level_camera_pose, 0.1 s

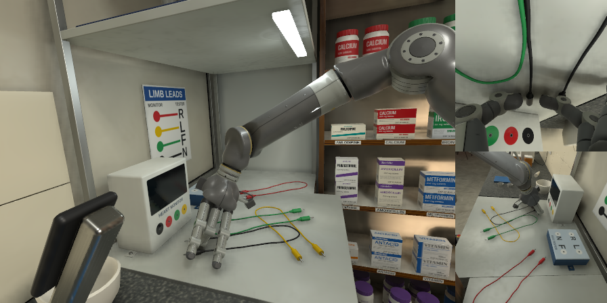R -97 342 589, -48 86 -17, 18 -10 -98, 26, tips 0 -26 158, 30 125 157, 0 24 160, -30 125 157. Base. Camera 352, -1 19 98, 100 6 0
R476586397452586483518490402026t500500500i500500500m500500500r500500500 B500500500

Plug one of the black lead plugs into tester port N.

Rt500500501
